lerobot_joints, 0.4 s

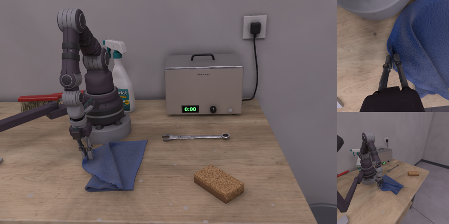R joints 47 39 -2 128 -1 22 -3, 114 -129 20, -11 11 -99, 71 70 0, 5. Camera 871 -451 497, -70 58 -41, 66 75 -5
{"j1.pos": 46.8, "j2.pos": 38.9, "j3.pos": -1.8, "j4.pos": 128.1, "j5.pos": -0.8, "j6.pos": 22.1, "j7.pos": -2.5, "grip.pos": 5}

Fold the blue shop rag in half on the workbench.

{"j1.pos": 45.1, "j2.pos": 35.4, "j3.pos": -1.3, "j4.pos": 129.2, "j5.pos": -0.2, "j6.pos": 24.9, "j7.pos": -3.7, "grip.pos": 0}
